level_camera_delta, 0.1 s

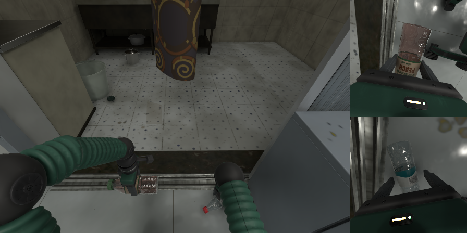R 273 1031 368, 0 100 0, 45 0 -89, 96. L -172 693 318, 0 100 0, -1 0 -100, 69. Base. Camera 1067, 0 67 74, 100 0 0

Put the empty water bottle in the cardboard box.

R500500500500500500460 L500500500500500500498
